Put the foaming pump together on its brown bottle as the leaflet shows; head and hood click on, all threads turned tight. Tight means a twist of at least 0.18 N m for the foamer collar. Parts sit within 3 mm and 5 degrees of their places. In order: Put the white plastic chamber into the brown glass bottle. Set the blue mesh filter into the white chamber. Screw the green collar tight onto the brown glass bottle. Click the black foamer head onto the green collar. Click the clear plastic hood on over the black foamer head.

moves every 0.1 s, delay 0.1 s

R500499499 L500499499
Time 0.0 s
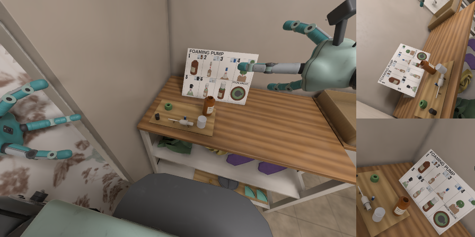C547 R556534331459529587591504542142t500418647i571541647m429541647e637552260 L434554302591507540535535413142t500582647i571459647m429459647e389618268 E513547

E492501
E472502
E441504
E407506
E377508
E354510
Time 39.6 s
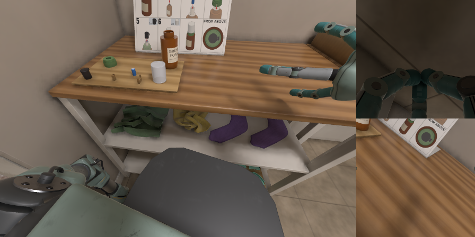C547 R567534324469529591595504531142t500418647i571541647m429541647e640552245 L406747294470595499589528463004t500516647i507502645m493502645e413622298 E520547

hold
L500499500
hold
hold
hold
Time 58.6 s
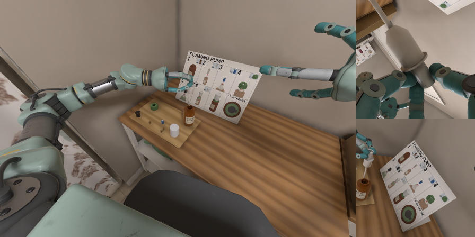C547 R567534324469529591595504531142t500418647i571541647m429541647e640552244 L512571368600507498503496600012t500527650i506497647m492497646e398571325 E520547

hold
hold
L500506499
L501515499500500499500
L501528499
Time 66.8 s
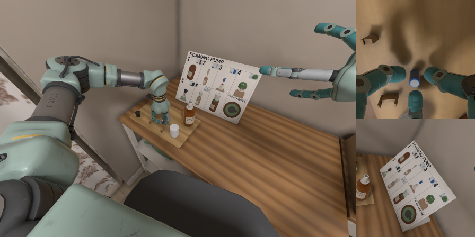C547 R567534323469529591595504531142t500418647i571541647m429541647e640552244 L479633370500600500523500597025t500520647i518490646m482489647e420549339 E520547

Lt500495500i496502500m504502500
Lt500495500i496502500m504502500
Lt500495500i496503500m504502500
Lt500495500i496503500m504502500
Lt500494500i496503500m504503500
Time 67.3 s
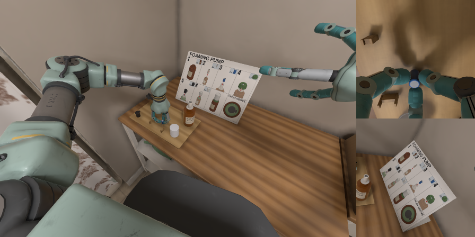C547 R567534323469529591595504531142t500418647i571541647m429541647e640552244 L479633370500600500523500597012t500512647i513492647m487493647e420549339 E520547

Lt500497498i497502498m503502498
Lt500494496i492504495m508504495
Lt500491494i488507492m512507492
Li487507493
hold
hold
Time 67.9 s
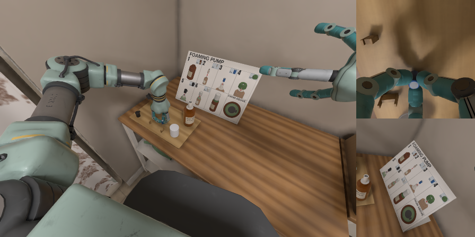C547 R567534324469529591595504531142t500418647i571541647m429541647e640552244 L479633370500600500523500597008t500510646i511494646m489494646e420549339 E520547

L499490499
L500480499
L503463499500497500500
L508451499500493500500
L516441499500485500500
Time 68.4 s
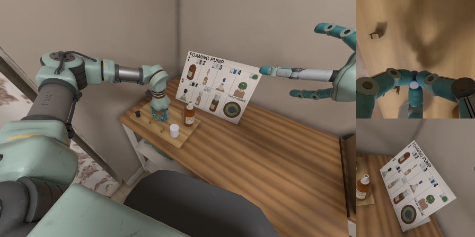C547 R567534323469529591595504531142t500418647i571541647m429541647e640552244 L479625370500600500521500598008t500510646i511494646m489494646e420546339 E520547

L524438499500479500500
L530438499500475500500
L534440500500473500500
L539447500499473500500
L544457500499474499500
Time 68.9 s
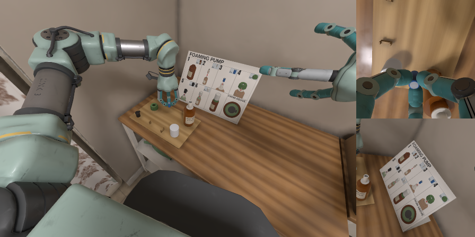C547 R567534324469529591595504531142t500418647i571541647m429541647e640552244 L493597371500600500484500599008t500510646i511494646m489494646e430530339 E520547

L549474500500477499500
L550489500500480500500
L542498500500486500500
L531501500500490500500
L516500499
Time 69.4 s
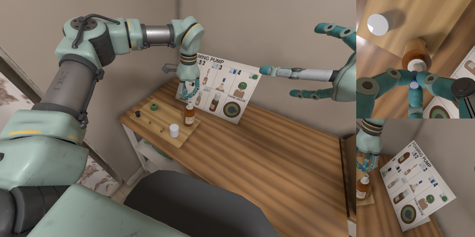C547 R567534323469529591595504531142t500418647i571541647m429541647e639552244 L511591371500600500458501591008t500510646i511494646m489494646e445528341 E520547

L506500499
hold
hold
hold
hold
hold
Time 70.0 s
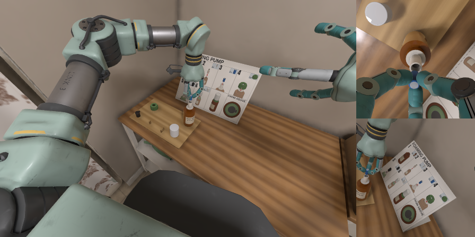C547 R567534323469529591595504531142t500418647i571541647m429541647e639552244 L514591371501600500455500590008t500510646i511494646m489494646e450528341 E520547

L498499499
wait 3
L498503500
L498508501499500500500
L498511501
L499510500
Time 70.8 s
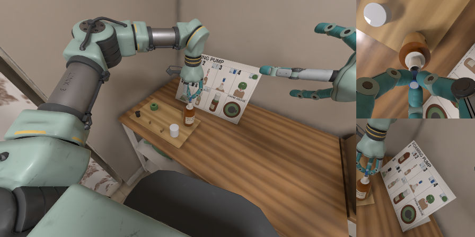C547 R567534323469529591595504531142t500418647i571541647m429541647e639552244 L514593372501600499455501590008t500510646i511494646m489494646e449529342 E520547

L499508499
L499507499
L499507499
L499508499
hold
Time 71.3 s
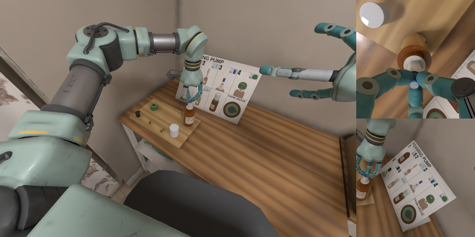C547 R567534323469529591595504531142t500418647i571541647m429541647e639552244 L514597372501600499455501590008t500510646i511494646m489494646e450532342 E520547

hold
hold
Lt500494497i490505495m509504496
L499498499t500498499i497502499m503501499
Lt500501500i501500500m499500500
L499496499t500502500i502499500m498499500
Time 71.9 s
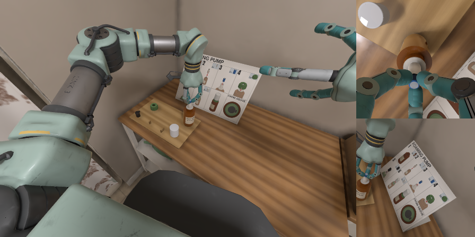C547 R567534323469529591595504531142t500418647i571541647m429541647e639552244 L514598372501600499455501590008t500510646i511493647m489493646e450533342 E520547

L499489499t500503500i503498500m497499500
L496481500500499500500t500504500i503498500m497498500
L485477507500497500500t500513500i510494500m490494500
L470480516500495500500t500520500i516491500m483490500
L455489525500493500500t500526500i522487500m478487500
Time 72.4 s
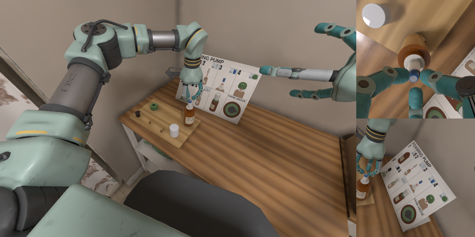C547 R567534323469529591595504531142t500418647i571541647m429541647e639552244 L512593372500600499454501589019t500516647i516491647m484491646e449530342 E520547

L446499530500491500500t500525500i521488500m479487500
L442508532500490500500m486492500
L442516532501490500500
L447527529501491500500
L452537527501493500500
